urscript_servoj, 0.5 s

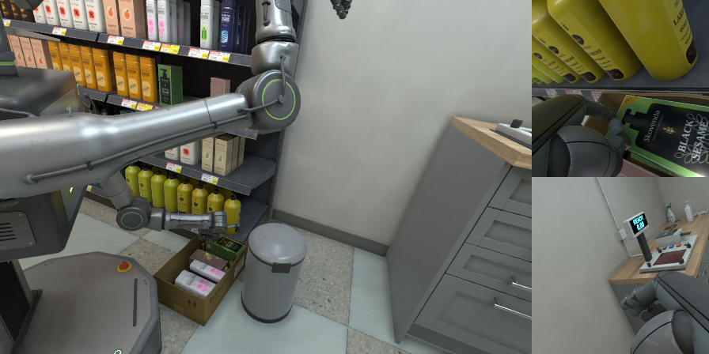R joints 100 13 86 19 -111 86, 712 9 1187, 46 72 -52, 86 -50 8, 114, tips 18 -13 147, 25 124 148, 5 125 149, -15 125 145, -33 123 122. L joints 17 -4 67 -35 -93 100, 545 292 159, -6 -7 -100, 7 -100 7, 0, tips 39 -93 113, 31 -136 143, 6 -48 76, -12 -45 70, -26 -45 65. Torso joints 335. Camera 302 -643 1045, 42 80 -44, 91 -40 13
servoj([1.7374, 0.2298, 1.5090, 0.3373, -1.9380, 1.4997]) # right
rq_move(0) # right
set_thumb([0.018, -0.013, 0.147]) # right
set_index([0.025, 0.124, 0.148]) # right
set_middle([0.005, 0.125, 0.149]) # right
set_ring([-0.015, 0.125, 0.145]) # right
set_little([-0.033, 0.123, 0.122]) # right
servoj([0.3051, -0.0649, 1.1682, -0.6089, -1.6228, 1.7535]) # left
rq_move(255) # left
set_thumb([0.039, -0.093, 0.113]) # left
set_index([0.031, -0.136, 0.143]) # left
set_middle([0.006, -0.048, 0.076]) # left
set_ring([-0.012, -0.045, 0.070]) # left
set_little([-0.026, -0.045, 0.065]) # left
set_torso([0.335])

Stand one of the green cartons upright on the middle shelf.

servoj([1.7374, 0.2287, 1.5094, 0.3361, -1.9383, 1.5000]) # right
servoj([0.2108, -0.0737, 1.4856, -0.5569, -1.6640, 1.5796]) # left
set_thumb([0.040, -0.092, 0.113]) # left
set_index([0.036, -0.125, 0.146]) # left
